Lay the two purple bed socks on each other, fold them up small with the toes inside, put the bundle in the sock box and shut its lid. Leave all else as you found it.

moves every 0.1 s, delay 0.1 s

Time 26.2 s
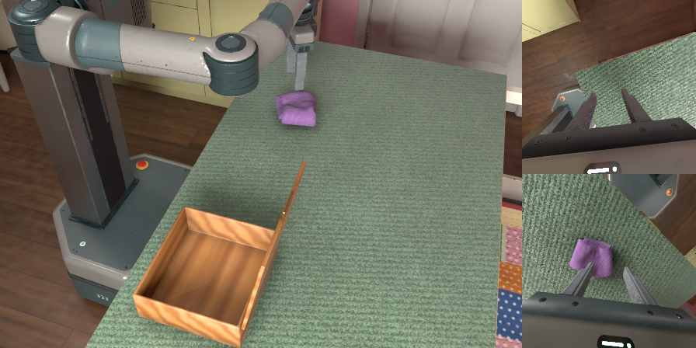C546 R520719547500600500482500598074e482655471 L527706609500600500588500453060e502651689

R501498486500552500500
R501499484500558500510
R501500484500562500500
R501500484500563500511
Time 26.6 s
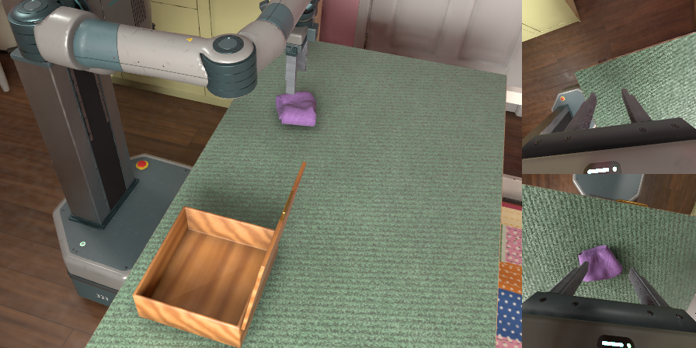C546 R520718543500600500540500592097e481654468 L527706609500600500588500453060e502651689

R501500484500562500500
R501500484500558499520
R500500486500551499500
R500500489500542500500
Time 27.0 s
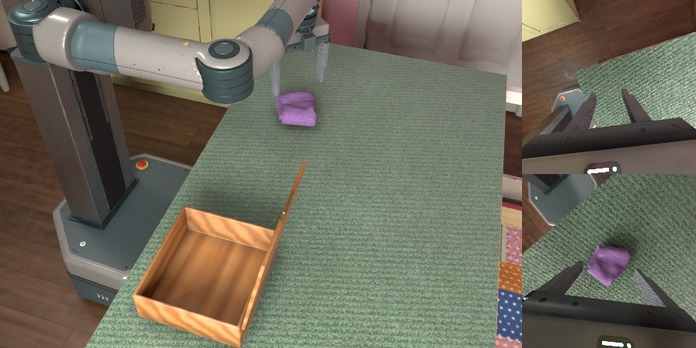C546 R521718537500600500593500537128e479654464 L527706609500600500588500453060e502651689

R500499493500526500500
R499499497500512500500
R499499499
hold
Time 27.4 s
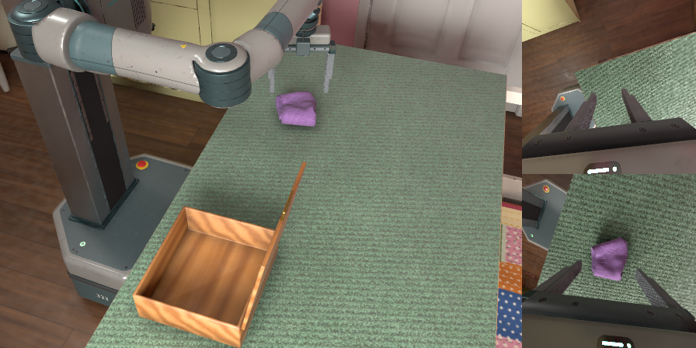C546 R522719534500600500600500499128e478654461 L527706609500600500588500453060e502651689

hold
R498512505
R497524511
R496536510
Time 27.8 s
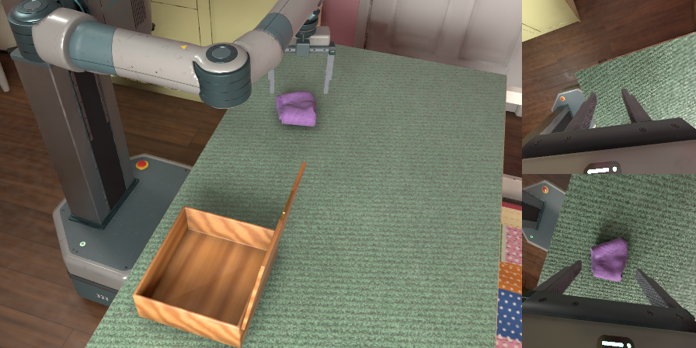C546 R521721535500600500600500499128e478654462 L527706609500600500588500453060e502651689

R497538505e502521506
R498536501
R498531500
R499521500
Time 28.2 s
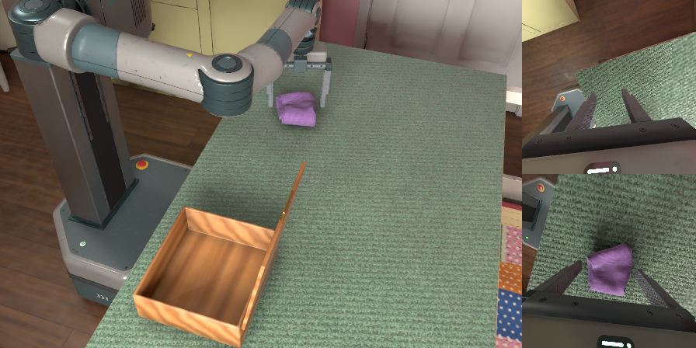C546 R521734537500600500600500499128e479662464 L527706609500600500588500453060e502651689

R499511499
R500503499
R499501499500500500460
R499501499500500500460
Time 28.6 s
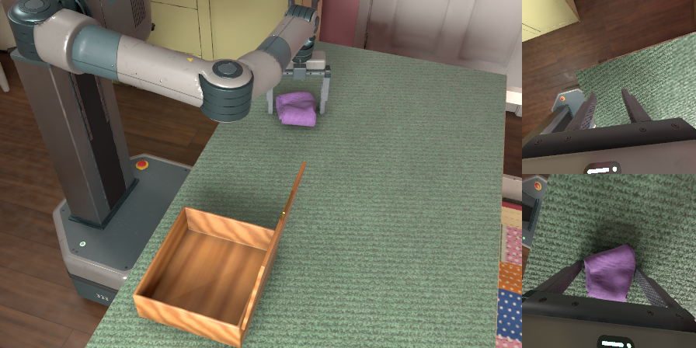C546 R521738537500600500600500499128e479665464 L527706609500600500588500453060e502651689

R499501500500500500460
R498501500500500500490
R499501500500500500490
R499501500500500500490
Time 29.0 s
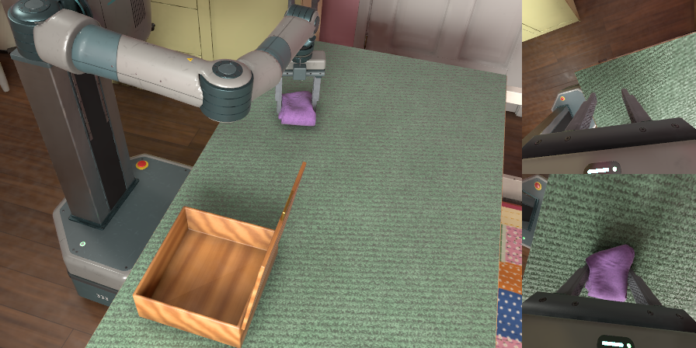C546 R521738537500600500600500499077e479665464 L527706609500600500588500453060e502651689

R499501500500500500490
R498501500500500500490
R498501499500500500490
R499501499500500500490
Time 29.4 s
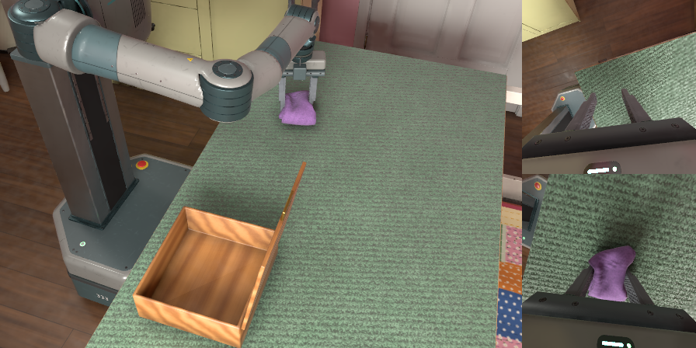C546 R521738537500600500600500499060e479665464 L527706609500600500588500453060e502651689

R499501499500500500490
R499501499500500500490
R499501499500500500490
R499501500500500500490
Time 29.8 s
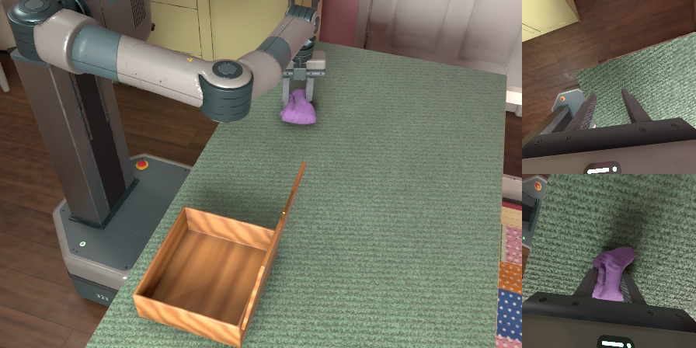C546 R521738537500600500600500499041e479665464 L527706609500600500588500453060e502651689

R499501500500500500490
R499501500500500500490
R499501499500500500490
R498501499500500500490
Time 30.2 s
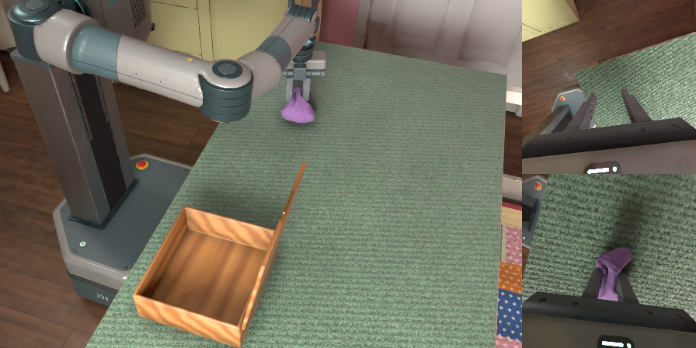C546 R521738537500600500600500499024e479665464 L527706609500600500588500453060e502651689

R498501499500500500490
R498501499500500500490
R499501500500500500490
R499501500500500500491
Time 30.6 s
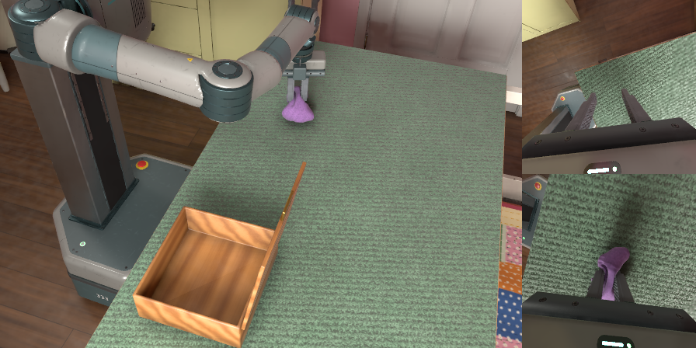C546 R521738537500600500600500499018e479665464 L527706609500600500588500453060e502651689

R499498500500500500491
R499487500500500500491
R499474499
R499463499
R498462499
